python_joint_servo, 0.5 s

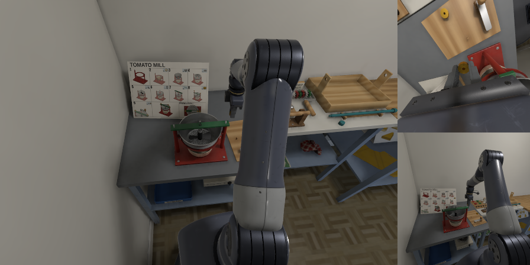R joints 15 48 69 0 62 -92, 577 -142 172, 0 0 -100, -97 22 0, 25. Torso joints 577. Base. Head -12 51. Camera 16 137 777, 62 -13 -78, -21 -98 0
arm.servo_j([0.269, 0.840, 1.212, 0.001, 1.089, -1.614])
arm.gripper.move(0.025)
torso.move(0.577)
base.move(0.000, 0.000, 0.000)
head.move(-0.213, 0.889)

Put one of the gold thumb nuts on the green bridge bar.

arm.servo_j([0.213, 0.590, 1.385, -0.001, 1.172, -2.412])
arm.gripper.move(0.000)
head.move(-0.211, 0.889)
